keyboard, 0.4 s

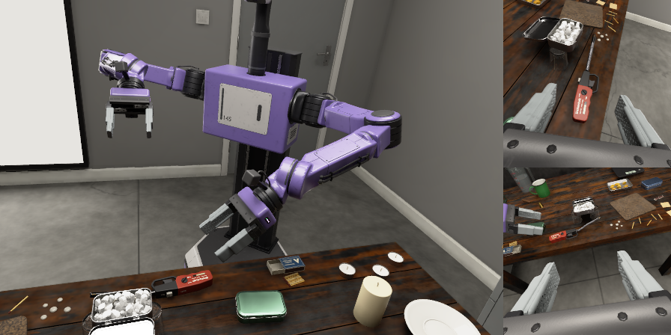R -269 314 791, 21 53 -82, -97 0 -25, 80. L -29 442 560, -73 57 -37, -46 0 89, 80. Camera 553, 5 43 90, 99 -10 0

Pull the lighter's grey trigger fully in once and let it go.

L> r1
